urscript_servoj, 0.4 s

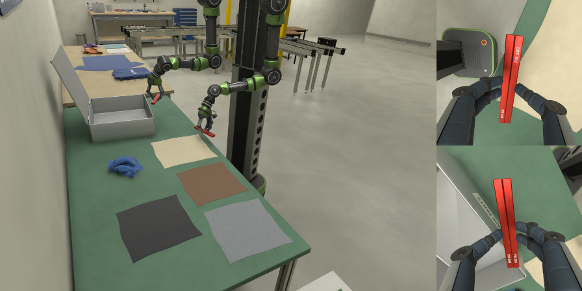R joints 15 -11 110 -26 -68 -137, 423 -357 172, 0 1 -100, -58 82 1, 18, tips 0 -18 145, 12 17 146, -12 17 146. L joints -37 -12 94 -28 -50 -133, 387 43 72, 0 0 -100, 100 -3 0, 18, tips 0 17 145, 12 -18 146, -12 -18 146. Torso joints 816. Base. Camera 1438 1011 817, -67 -54 -51, -65 76 4
servoj([0.2581, -0.1894, 1.9112, -0.4544, -1.1903, -2.3902]) # right
rq_move(218) # right
set_thumb([0.000, -0.018, 0.145]) # right
set_index([0.012, 0.017, 0.146]) # right
set_middle([-0.012, 0.017, 0.146]) # right
servoj([-0.6376, -0.2080, 1.6331, -0.4891, -0.8804, -2.3259]) # left
rq_move(218) # left
set_thumb([0.000, 0.017, 0.145]) # left
set_index([0.012, -0.018, 0.146]) # left
set_middle([-0.012, -0.018, 0.146]) # left
set_torso([0.816])
set_base([0.000, 0.000, 0.0000])

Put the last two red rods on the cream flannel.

servoj([0.2587, -0.1913, 1.9144, -0.4540, -1.1906, -2.3911]) # right
rq_move(249) # right
set_thumb([0.000, 0.000, 0.138]) # right
set_index([0.012, 0.000, 0.139]) # right
set_middle([-0.012, 0.001, 0.139]) # right
servoj([-0.6391, -0.2097, 1.6361, -0.4900, -0.8817, -2.3247]) # left
rq_move(248) # left
set_thumb([0.000, 0.000, 0.138]) # left
set_index([0.012, -0.001, 0.139]) # left
set_middle([-0.012, -0.003, 0.140]) # left
set_base([0.008, 0.015, -0.0266])
